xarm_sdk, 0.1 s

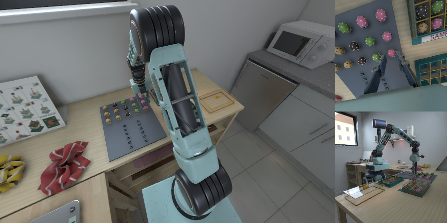R 562 49 67, 0 -1 -100, 9 -100 1, 34. Base. Camera -7 107 626, 62 -23 -75, -35 -93 0
arm.set_servo_cartesian([561.9, 49.2, 66.8, 179.6, -0.1, 5.3])
arm.set_gripper_position(209)
base.move(0.0, 0.0, 0.0)

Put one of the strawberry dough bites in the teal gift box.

arm.set_servo_cartesian([564.8, 45.8, 55.7, 179.3, -0.5, 5.7])
